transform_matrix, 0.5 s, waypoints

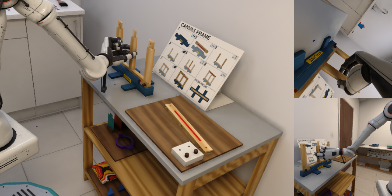R 710 -88 153, 96 -29 -1, 29 96 -1, 22, tips 21 47 176, 33 90 178, 8 90 177, -14 61 79, -31 60 72. Base. Camera -251 -862 671, 70 48 -52, 61 -79 10
matrix: -0.009 0.294 0.956 0.710 -0.009 0.956 -0.294 -0.088 -1.000 -0.011 -0.006 0.153; gripper: 0.022; thumb: 0.021 0.047 0.176; index: 0.033 0.090 0.178; middle: 0.008 0.090 0.177; ring: -0.014 0.061 0.079; little: -0.031 0.060 0.072
base: 0.000 0.000 0.000

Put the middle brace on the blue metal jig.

matrix: -0.010 0.294 0.956 0.710 -0.010 0.956 -0.294 -0.088 -1.000 -0.012 -0.006 0.153; gripper: 0.030; thumb: 0.021 0.042 0.176; index: 0.033 0.094 0.178; middle: 0.009 0.094 0.178; ring: -0.014 0.062 0.079
